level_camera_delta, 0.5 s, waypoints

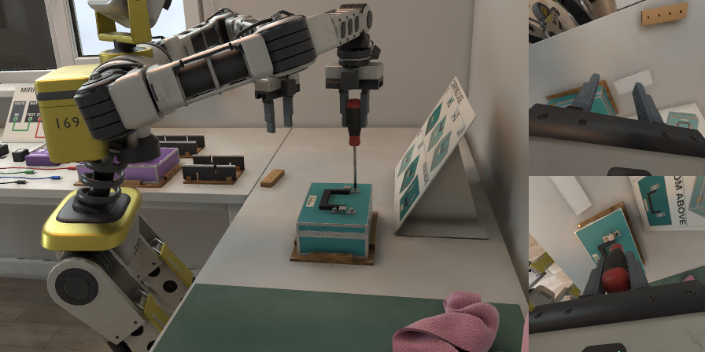R 173 309 1150, 0 100 1, 91 0 -40, 29. L 15 351 1315, 0 100 0, 68 0 73, 52. Base. Camera 552, -2 34 94, 100 6 0

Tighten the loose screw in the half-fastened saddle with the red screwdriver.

R500502500500636500471 L500500500 B500500500
